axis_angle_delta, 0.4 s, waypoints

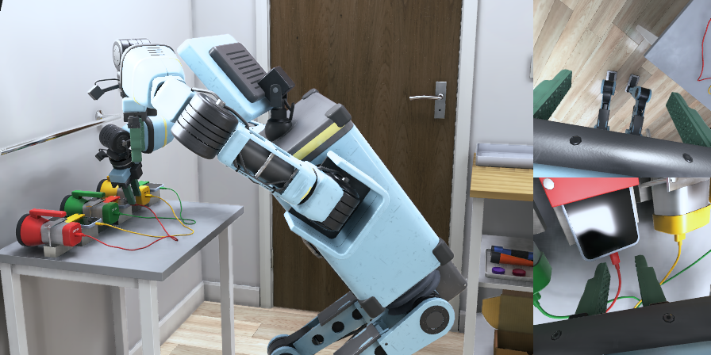R 550 -397 82, -17 -36 -92, -38 -84 39, 30. L 491 106 323, 0 0 -100, 0 -100 0, 110. Base. Camera 381 1585 621, -11 -96 -24, -99 12 -1

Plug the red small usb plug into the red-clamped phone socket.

right position: -2.9 1.4 5.0; gripper: 7.0
left position: 0.0 0.0 -0.1
base: 0.0 0.0 0.0
